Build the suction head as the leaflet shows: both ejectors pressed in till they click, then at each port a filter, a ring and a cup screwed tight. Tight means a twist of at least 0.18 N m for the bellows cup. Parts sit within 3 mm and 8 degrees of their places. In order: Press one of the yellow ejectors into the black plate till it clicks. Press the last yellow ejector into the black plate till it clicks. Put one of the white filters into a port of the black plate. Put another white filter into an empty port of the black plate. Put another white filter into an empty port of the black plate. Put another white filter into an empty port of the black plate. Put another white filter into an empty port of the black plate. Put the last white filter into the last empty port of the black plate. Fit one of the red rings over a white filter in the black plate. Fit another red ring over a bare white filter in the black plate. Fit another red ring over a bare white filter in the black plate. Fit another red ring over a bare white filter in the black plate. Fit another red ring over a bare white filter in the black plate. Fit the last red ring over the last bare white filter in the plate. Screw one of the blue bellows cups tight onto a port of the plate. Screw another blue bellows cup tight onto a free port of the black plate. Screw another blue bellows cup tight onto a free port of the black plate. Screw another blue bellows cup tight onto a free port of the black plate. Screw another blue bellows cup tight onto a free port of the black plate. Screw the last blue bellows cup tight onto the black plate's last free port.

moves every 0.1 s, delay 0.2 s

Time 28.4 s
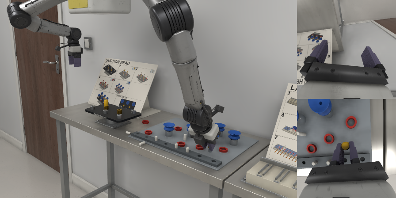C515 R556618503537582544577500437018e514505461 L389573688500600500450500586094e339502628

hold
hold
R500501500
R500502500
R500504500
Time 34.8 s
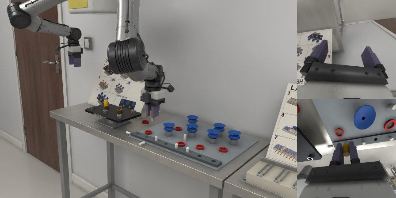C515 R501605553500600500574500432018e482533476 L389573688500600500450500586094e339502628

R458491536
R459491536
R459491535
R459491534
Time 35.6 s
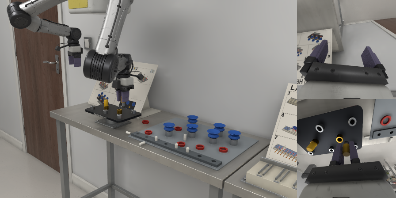C515 R467598583500600500574500432018e458544501 L389573688500600500450500586094e339502628

R498508501
hold
hold
hold
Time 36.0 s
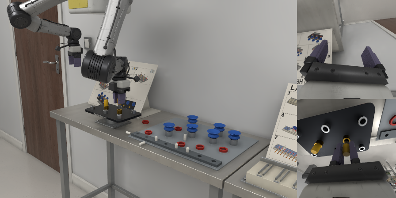C515 R465601585500600500574500432018e455545505 L389573688500600500450500586094e339502628

R500501500
R500503500
R500505500
R500506500
R500506499
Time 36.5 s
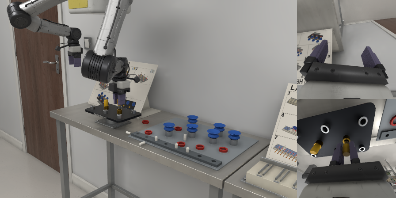C515 R464602585500600500574500433018e455545505 L389573688500600500450500586094e338502628

R500506499
R500506500
R500506500
R500506500
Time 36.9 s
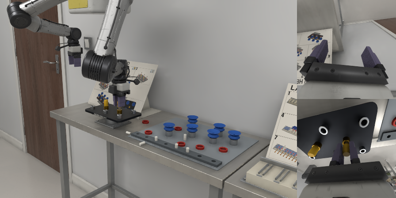C515 R464605585500600500574500432018e456545505 L389573688500600500450500586094e339502628

R500505500
R500505500
R500506500
R500507500
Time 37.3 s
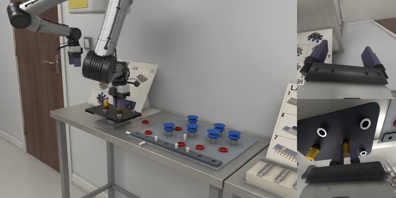C515 R464607585500600500574500432018e456546505 L389573688500600500450500586094e339502628

R500509500
R500512500
R500513500
R500500501
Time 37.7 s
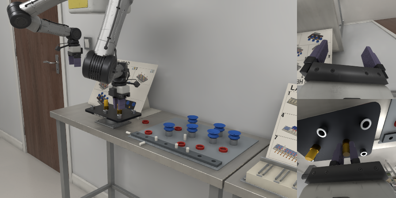C515 R464608585500600500574500432018e456546505 L389573688500600500450500586094e339502628

R500499500
hold
hold
hold
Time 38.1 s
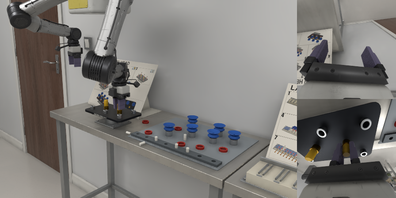C515 R464608585500600500574500432018e456546505 L389573688500600500450500586094e338502628

hold
R500499500500500500517
hold
hold
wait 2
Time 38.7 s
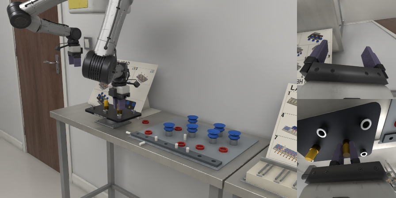C515 R464608585500600500574500432023e456546505 L389573688500600500450500586094e338502628

hold
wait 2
R500487500
R501475498500500500492
R509474489
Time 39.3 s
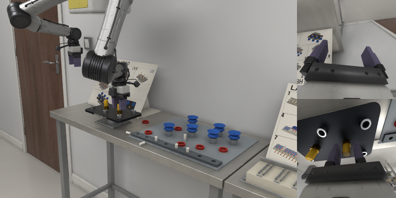C515 R464608585500600500574500432035e456546505 L389573688500600500450500586094e339502628

R519482478
R528496467
R532508461
R534514459
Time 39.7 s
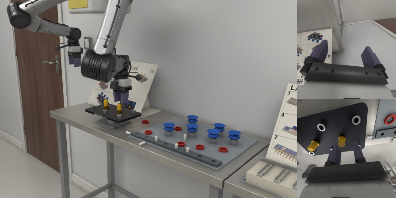C515 R468598581500600501574500432033e457544500 L389573688500600500450500586094e338502629

R534514458
R534514458e530482467
R534514459
R535514459
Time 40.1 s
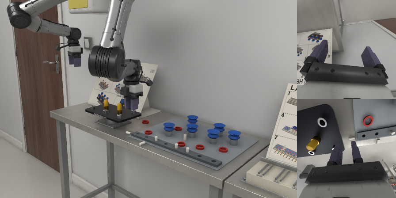C515 R481603563500600500574500432027e466538485 L389573688500600500450500586094e338502629

R534514459
R532514461
R530512464
R524510471
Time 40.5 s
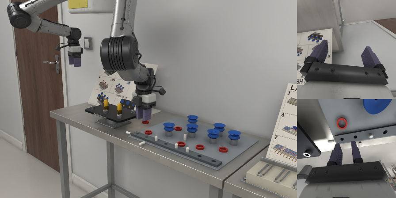C515 R495609546500600500574500433027e478530473 L389573688500600500450500586094e339502629

R517507479
R510504488
R505502494
hold
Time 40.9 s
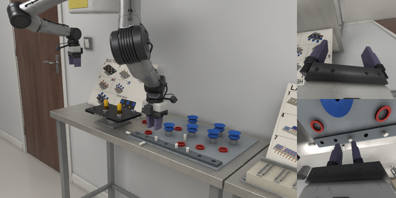C515 R506613533500600500574500432027e485523467 L389573688500600500450500586094e339502628

R500500500
hold
hold
R500511500
R500521500
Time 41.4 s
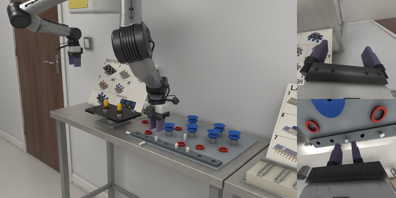C515 R507613531500600500574500432027e486522466 L389573688500600500450500586094e339502628

R499523500
R500517500500500500472
R500511500
R500506500
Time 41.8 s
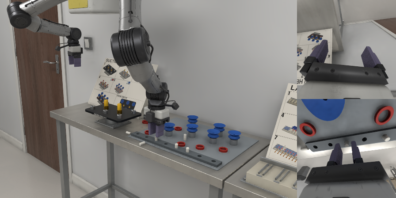C515 R507620531500600500574500432027e485526469 L389573688500600500450500586094e339502628

R500503500
hold
hold
hold
